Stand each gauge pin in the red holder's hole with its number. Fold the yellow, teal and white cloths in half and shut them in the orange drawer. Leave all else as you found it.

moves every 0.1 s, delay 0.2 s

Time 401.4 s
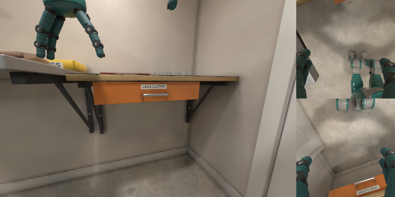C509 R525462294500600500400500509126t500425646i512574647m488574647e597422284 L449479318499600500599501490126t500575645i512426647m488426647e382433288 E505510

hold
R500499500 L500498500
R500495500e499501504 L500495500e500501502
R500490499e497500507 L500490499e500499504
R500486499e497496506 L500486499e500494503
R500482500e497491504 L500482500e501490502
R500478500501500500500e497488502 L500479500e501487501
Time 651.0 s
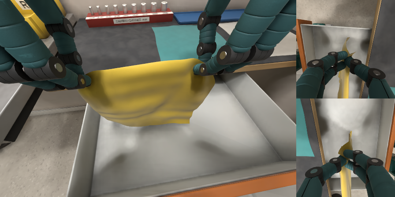C558 R520523281500600501514501401000t500494646i512504647m488504647e593459295 L474523275500600500486500599000t500506646i512496647m488494647e399462272 E492557

R499481504 L500481504
R500487503 L500487502
R500491502 L500491501
R500496501 L500496501
hold
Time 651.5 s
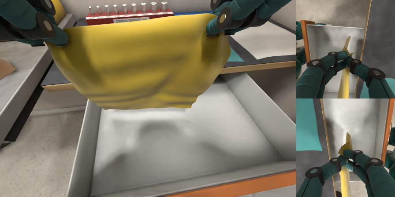C558 R519512283500600500514500401000t500494646i512504647m488504647e593452294 L474512277500600500486500599000t500506646i512496647m488494647e399454272 E492557

hold
hold
hold
hold
hold
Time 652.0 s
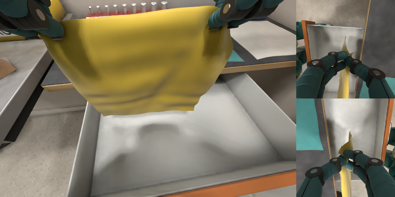C557 R520510282500600500514500401000t500494646i512504647m488504647e594451293 L475510275500600500485500599000t500506646i512496647m488494647e400453269 E492557

hold
hold
hold
hold
hold
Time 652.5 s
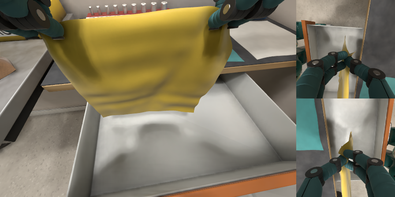C558 R519511283500600500514500401000t500494646i512504647m488504647e593451294 L473511277500600500486500599000t500506646i512496647m488494647e399453272 E492557

hold
hold
hold
hold
hold
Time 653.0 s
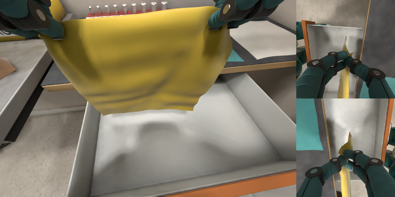C558 R519511283500600500514500401000t500494646i512504647m488504647e593451294 L474511277500600500486500599000t500506646i512496647m488494647e399453272 E492557

hold
hold
hold
hold
hold
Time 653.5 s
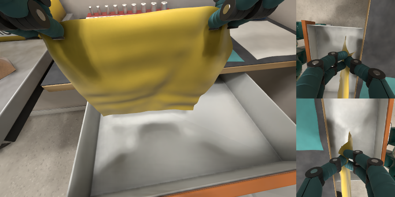C558 R519511283500600500514500401000t500494646i512504647m488504647e593451294 L474511277500600500486500599000t500506646i512496647m488494647e399453272 E492557

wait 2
E505493
E518475
E530457
E533454
E523468
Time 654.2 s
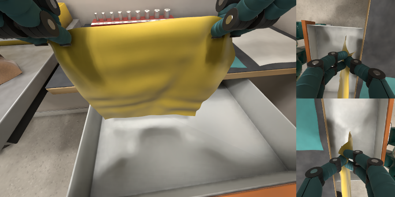C556 R521511281500600500512500401000t500494646i512504647m488504647e596452290 L476511275500600500488500599000t500506646i512496647m488494647e401454271 E494554

hold
hold
hold
hold
hold
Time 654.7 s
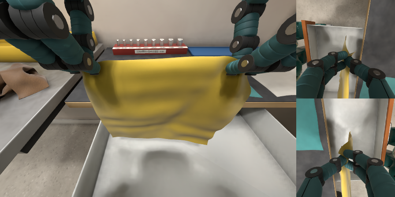C546 R530513274500600500501500400000t500494646i512504647m488504647e605454275 L484513274500600500499500600000t500506646i512496647m488494647e409456279 E500546

hold
R498496501 L498495501
R496491501 L496490502
R494485502 L493486503
R491482503 L491483504
R486483506 L487482507
R482486509 L482484509500501499500
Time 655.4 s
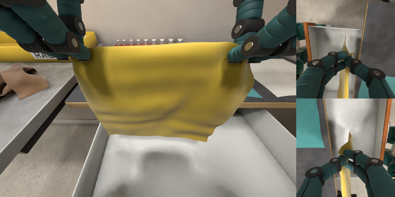C546 R528508275500600501500501400000t500494646i512504647m488504647e603452276 L482509275500600500499500600000t500506646i512496647m488494647e408454278 E500546

R478491511 L479490512
R476495512 L477495513
R477499513 L476498514
R478500515 L477499515
R481503517500500501500 L480502517
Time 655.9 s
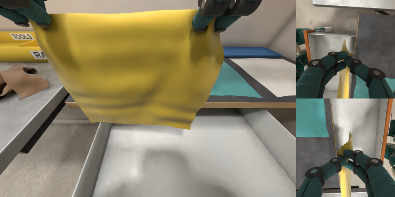C546 R517503280500600500500500400000t500494646i512504647m488504647e593449280 L471502281501600500500500600000t500506646i512496647m488494647e398451272 E500546

R484507519e485502505 L483506520
R490511521502500500500 L489510522502500501500
R495513522504500500500 L495513522503500501500
R498514521504500500500 L499515522504500500500
R500515521503500500500 L500516523
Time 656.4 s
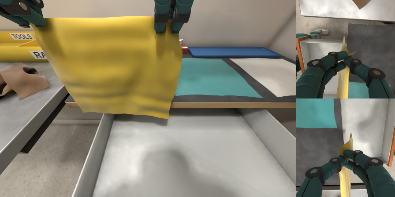C546 R508507291500600502501502400000t500494646i512504647m488504647e583451284 L462506292500600502500498600000t500506646i512496647m488494647e391453267 E500546

R501516522503500500500 L500516523503500500500
R501515522503500500500 L500515522504500500500
R500515521503500501500 L500515522504499500500
R500515521504500501500 L500516522503500500500
R501515522504500500500 L500516522503500500500
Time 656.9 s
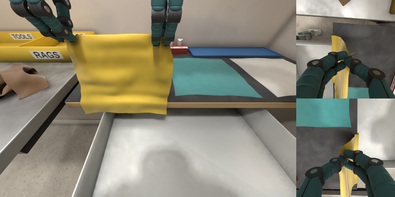C546 R508515303500600507500507400000t500494646i512504647m488504647e582455285 L462514304500600507500493600000t500506646i512496647m488494647e393458269 E500546

R500515522503500500500 L500516522503500500500
R500516521503500500500 L500516522503500500500
R500515521503500500500 L500515522504500500500
R501515522503500500500 L500515522
R501515522503500500500 L500516522503500500500e507505505
